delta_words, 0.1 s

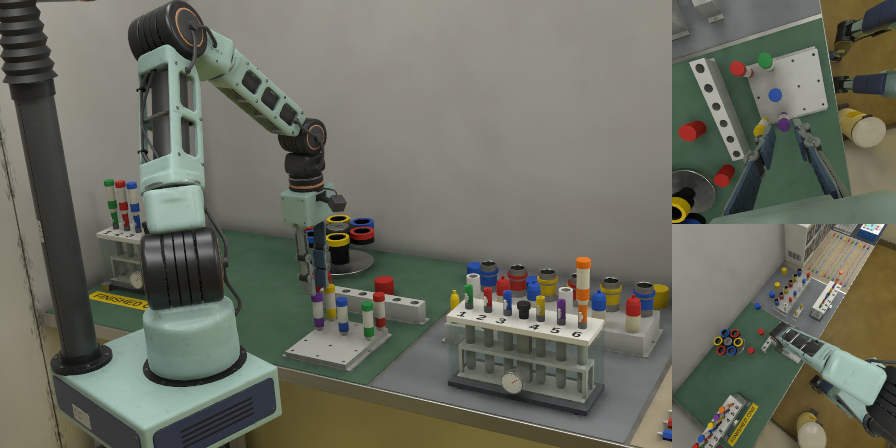R -89 661 1621, 0 100 -1, -52 -1 -85, 32. Base. Camera 1640, -2 32 95, 100 7 0

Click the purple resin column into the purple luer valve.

R left 1 down 9 B500500500
